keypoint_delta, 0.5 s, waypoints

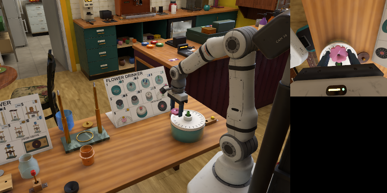R 156 651 1033, -1 100 0, -50 0 86, 57. Base. Camera 818, -1 48 88, 100 1 0

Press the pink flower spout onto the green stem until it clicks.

R568485533497499507511500492 B500500500
